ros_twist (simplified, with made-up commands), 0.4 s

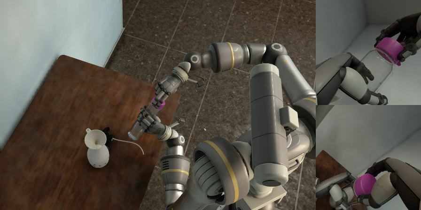R 493 185 1030, -10 60 -80, -40 71 58, 40, tips 11 14 104, 20 66 105, 6 68 106, -9 36 47, -18 36 43. L 509 245 987, 91 33 27, 41 -50 -76, 32, tips 19 2 104, 16 -45 104, 4 -41 94, -9 -35 93, -19 -38 88. Camera -105 576 2242, 42 -27 -86, -44 -90 7

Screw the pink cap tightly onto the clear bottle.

right_twist: {linear: {x: 0.001, y: 0.001, z: 0.001}, angular: {x: -0.11, y: 0.54, z: -0.72}}
right_gripper: {position: 0.025}
right_thumb: {thumb_x: 0.004, thumb_y: 0.000, thumb_z: 0.000}
right_index: {index_x: 0.000, index_y: 0.000, index_z: 0.000}
right_middle: {middle_x: 0.000, middle_y: 0.000, middle_z: 0.000}
right_ring: {ring_x: 0.000, ring_y: 0.000, ring_z: 0.000}
right_little: {little_x: 0.000, little_y: 0.000, little_z: 0.000}
left_twist: {linear: {x: 0.000, y: 0.000, z: 0.000}, angular: {x: 0.00, y: 0.00, z: 0.00}}
left_gripper: {position: 0.017}
left_thumb: {thumb_x: 0.000, thumb_y: 0.000, thumb_z: 0.000}
left_index: {index_x: 0.000, index_y: 0.000, index_z: 0.000}
left_middle: {middle_x: 0.000, middle_y: 0.000, middle_z: 0.000}
left_ring: {ring_x: 0.000, ring_y: 0.000, ring_z: 0.000}
left_little: {little_x: 0.000, little_y: 0.000, little_z: 0.000}
